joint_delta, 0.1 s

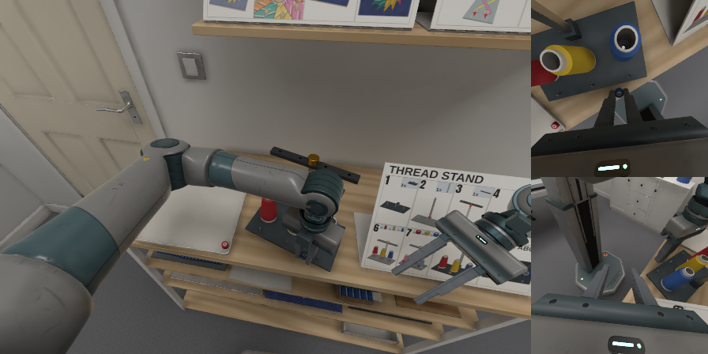R joints 95 80 -114 126 -48 65 -90, 332 -270 146, -35 69 -64, 89 45 0, 49. L joints 74 8 -90 115 74 -95 78, 416 -68 52, 0 1 -100, -50 -87 -1, 19. Torso joints 739. Base. Head 6 45. Camera 136 5 626, 70 8 -71, 10 -99 0

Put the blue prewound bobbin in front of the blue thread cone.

R500499500500500499501500 L488463503492491490585481 B500500500
